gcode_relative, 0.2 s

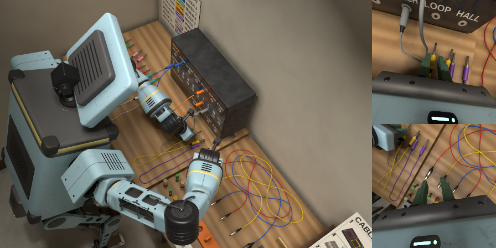R 474 -306 175, 26 27 -93, 70 -71 -1, 30. L 559 -85 38, 57 0 -82, -1 -100 -1, 18. Base. Camera -11 -792 1519, 32 43 -84, 84 -53 5

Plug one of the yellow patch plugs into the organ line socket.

T2 G91 G1 X0.0 Y-0.2 Z-3.8
